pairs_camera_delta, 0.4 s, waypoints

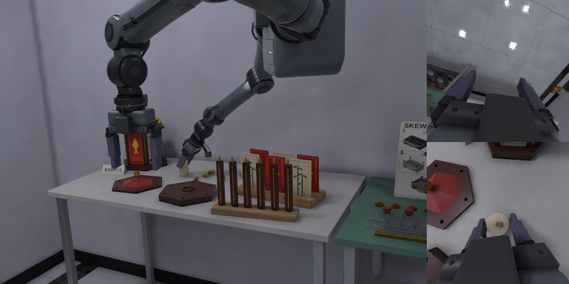R -140 100 2106, -46 76 46, 47 -23 85, 54. L -175 48 1021, 5 97 23, -94 -2 33, 94. Base. Camera 628, -5 -97 -23

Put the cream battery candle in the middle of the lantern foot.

R: position x=+0 y=+0 z=+0 rotation rx=-0.1 ry=+0.0 rz=-0.1 grip=-18 | L: position x=+0 y=+0 z=+0 | base forward=+0 left=+0 turn_left=+0.0
